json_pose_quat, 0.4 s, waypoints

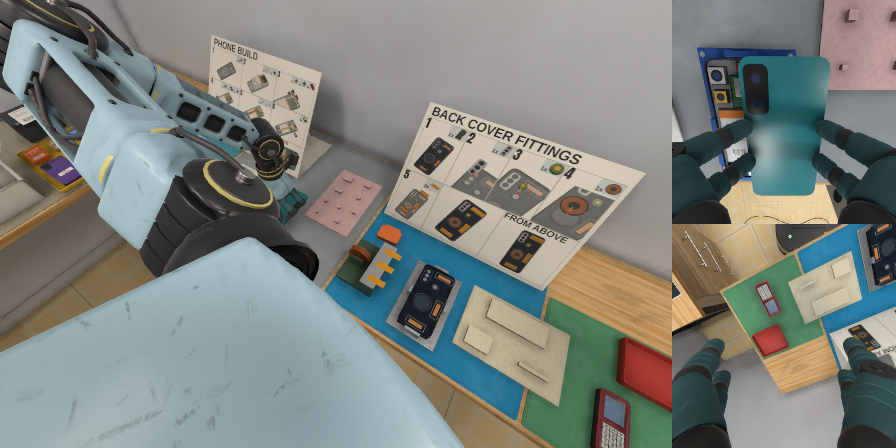R 545 -164 332, 0 0 -100, 0 100 0, 112, tips 19 -66 131, 19 66 131, -19 66 131, -19 -66 131. L 204 520 51, 0 0 -100, 42 -91 0, 54, tips 19 35 118, 19 -35 118, -19 -35 118, -19 35 118. Base. Head 58 55. Camera 91 63 623, 30 48 -82, 85 -53 0
{"right": {"position": [0.545, -0.164, 0.332], "rotation": [0.001, 0.000, -1.000, 0.001], "gripper": 0.112, "thumb": [0.019, -0.066, 0.131], "index": [0.019, 0.066, 0.131], "middle": [-0.019, 0.066, 0.131], "ring": [-0.019, -0.066, 0.131]}, "left": {"position": [0.204, 0.520, 0.051], "rotation": [0.001, 0.976, 0.217, 0.001], "gripper": 0.054, "thumb": [0.019, 0.035, 0.118], "index": [0.019, -0.035, 0.118], "middle": [-0.019, -0.035, 0.118], "ring": [-0.019, 0.035, 0.118]}, "base": [0.000, 0.000, 0.000], "head": [1.012, 0.961]}

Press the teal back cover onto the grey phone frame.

{"right": {"rotation": [0.000, 0.000, -1.000, 0.000]}, "left": {"position": [0.191, 0.547, 0.044], "gripper": 0.039, "thumb": [0.019, 0.030, 0.117], "index": [0.019, -0.027, 0.116], "middle": [-0.019, -0.027, 0.116], "ring": [-0.019, 0.027, 0.116]}, "head": [1.009, 0.960]}
